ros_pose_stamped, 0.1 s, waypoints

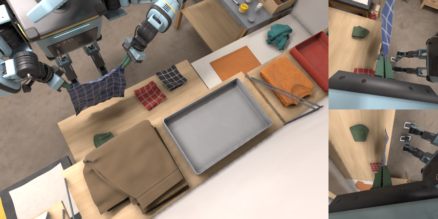R 396 -132 1134, 5 32 -95, -95 -28 -14, 2. L 390 134 1080, 1 -62 -78, -100 -2 0, 2. Base. Camera 918 -84 1988, -25 27 -93, 53 84 10
right_pose: {position: {x: 0.3962, y: -0.1324, z: 1.1344}, orientation: {x: -0.795, y: 0.584, z: 0.078, w: 0.145}}
right_gripper: {position: 0.0017}
left_pose: {position: {x: 0.3897, y: 0.1338, z: 1.0801}, orientation: {x: 0.674, y: -0.662, z: 0.233, w: 0.232}}
left_gripper: {position: 0.0017}
base: {forward: 0.0000, left: 0.0000, turn_left: 0.000}

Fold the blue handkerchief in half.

right_pose: {position: {x: 0.3893, y: -0.1340, z: 1.1194}, orientation: {x: -0.751, y: 0.639, z: 0.099, w: 0.133}}
right_gripper: {position: 0.0000}
left_pose: {position: {x: 0.3854, y: 0.1365, z: 1.0901}, orientation: {x: 0.680, y: -0.674, z: 0.203, w: 0.203}}
left_gripper: {position: 0.0005}
base: {forward: 0.0003, left: 0.0000, turn_left: 0.000}
